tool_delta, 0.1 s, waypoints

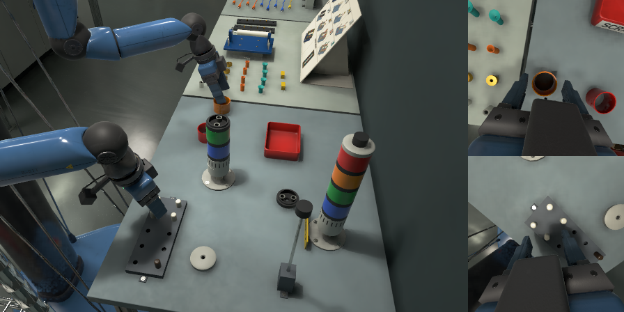R -174 619 492, 18 97 18, 70 0 -71, 59. L -23 617 940, 37 93 -5, -13 0 -99, 68. Base. Camera 1503, 2 69 72, 100 -2 0

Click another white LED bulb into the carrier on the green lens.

R500500500500500499468 L500500500 B500499500
